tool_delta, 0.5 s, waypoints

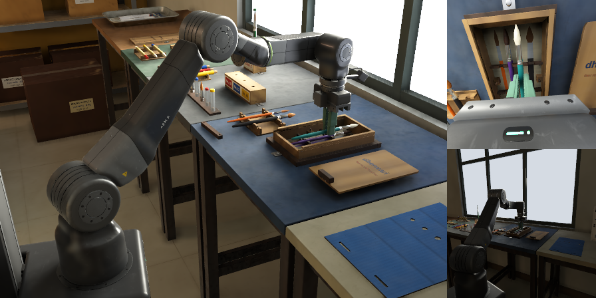R 279 568 1258, 0 100 1, 39 1 -92, 9. Base. Camera 617, -1 44 90, 100 2 0

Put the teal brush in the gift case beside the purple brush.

R500500528500500500491 B500500500
